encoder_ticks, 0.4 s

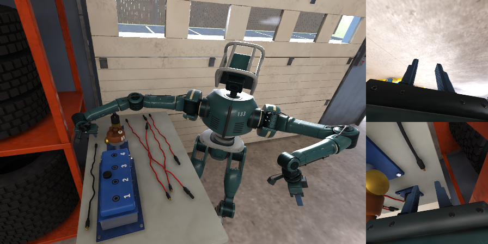R joints 100 71 -124 35 -94 94 -62, 283 -761 97, -47 -20 -86, 41 -91 -2, 34. L joints 123 61 -125 123 -98 103 -36, 378 367 154, 1 52 -86, -100 4 2, 38. Torso joints 363. Base. Camera 1036 -22 839, -82 -20 -54, -29 95 8
3186,2860,633,2445,974,3114,1340,34,3442,2737,624,3443,937,3215,1635,38,363,0,0,2048

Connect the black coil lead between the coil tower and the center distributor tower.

3065,2827,662,2396,1022,3062,1364,34,3437,2734,614,3433,930,3216,1660,38,365,0,0,2048
